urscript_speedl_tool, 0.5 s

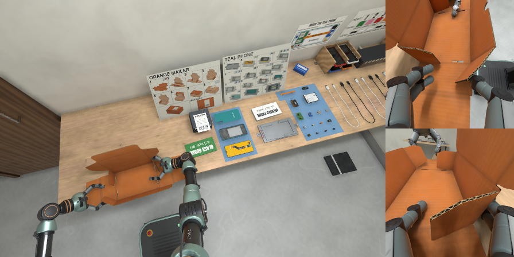R -273 1072 211, -93 34 -12, -18 -16 97, 87, tips 0 -53 145, 12 52 147, -12 51 147. L -506 1037 72, 58 73 36, 33 19 -92, 61, tips 0 40 146, 12 -38 147, -12 -38 147. Base. Camera 1094, -3 92 39, 100 3 0

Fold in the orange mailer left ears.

speedl(in_tool([0.000, 0.000, 0.000, 0.00, 0.00, 0.00]), a=5) # right
rq_move(85) # right
set_thumb([0.000, 0.000, 0.000]) # right
set_index([0.000, 0.000, 0.000]) # right
set_middle([0.000, 0.000, 0.000]) # right
speedl(in_tool([0.109, -0.028, 0.084, 0.00, 0.00, 0.00]), a=5) # left
rq_move(136) # left
set_thumb([0.000, -0.001, -0.002]) # left
set_index([0.000, 0.000, 0.000]) # left
set_middle([0.000, 0.000, 0.000]) # left
set_base([0.000, 0.000, 0.000])
